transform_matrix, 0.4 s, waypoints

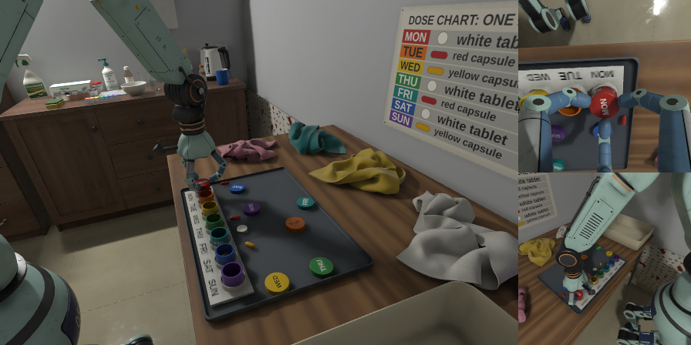R 390 146 827, 0 1 -100, 74 67 0, 41, tips 0 -29 132, 25 14 132, -23 13 132. Camera 157 -511 1220, 47 74 -48, 83 -56 -6
matrix: -0.674 0.739 0.000 0.390 0.739 0.674 0.005 0.146 0.004 0.004 -1.000 0.827; gripper: 0.041; thumb: 0.000 -0.029 0.132; index: 0.025 0.014 0.132; middle: -0.023 0.013 0.132

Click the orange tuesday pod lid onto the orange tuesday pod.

matrix: -0.565 0.825 -0.002 0.448 0.825 0.565 0.003 0.014 0.004 0.000 -1.000 0.844; gripper: 0.047; thumb: 0.000 -0.032 0.132; index: 0.027 0.015 0.132; middle: -0.027 0.015 0.132
